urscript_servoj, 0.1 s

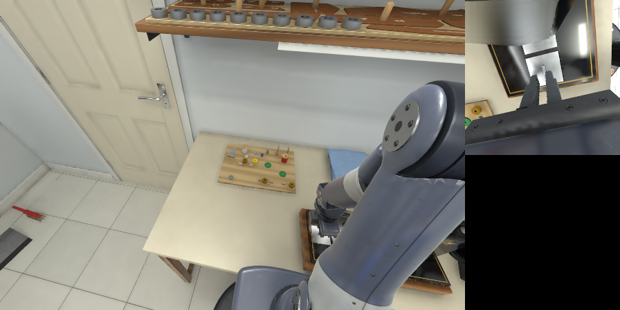R joints 9 28 126 -24 26 98, 327 -82 99, 1 -19 -98, -100 -9 0, 14. Torso joints 542. Base. Camera 17 168 766, 65 13 -74, 20 -98 0
servoj([0.1547, 0.4877, 2.1916, -0.4251, 0.4565, 1.7086])
rq_move(222)
set_torso([0.542])
set_base([0.000, 0.000, 0.0000])

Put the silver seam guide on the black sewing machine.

servoj([0.0448, 0.4936, 2.1418, -0.3953, 0.4736, 1.5507])
rq_move(215)
